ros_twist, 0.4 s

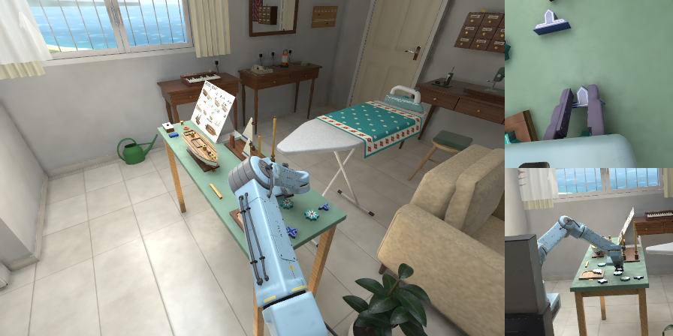R 655 -390 22, 66 -12 -75, -17 -99 0, 23. Base. Camera 15 139 723, 70 -42 -58, -51 -86 0

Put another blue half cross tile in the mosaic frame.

twist: {linear: {x: 0.000, y: 0.000, z: 0.000}, angular: {x: 0.01, y: 0.02, z: 0.00}}
gripper: {position: 0.014}
cmd_vel: {linear: {x: 0.000, y: 0.000}, angular: {z: 0.000}}
